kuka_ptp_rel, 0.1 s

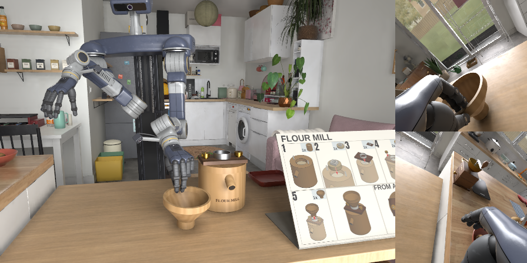R joints -70 53 62 123 -47 -95 -29, 442 -154 295, 5 0 -100, 100 1 5, 96, tips 15 -12 123, 21 106 124, 4 106 125, -13 107 122, -28 104 102. L joints 4 12 2 85 -31 -53 41, 564 302 94, 23 18 -96, -76 -58 -29, 1, tips 15 -39 125, 24 -55 126, 6 -56 126, -10 -42 56, -22 -42 51. Torso joints 646. Base. Camera 1319 508 401, -97 -19 -17, -19 98 0

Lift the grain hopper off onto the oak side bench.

L: PTP_REL {A1 -0.15, A2 -0.44, A3 -0.05, A4 0.04, A5 -0.30, A6 0.24, A7 0.48}
L: GRIP(0.0)
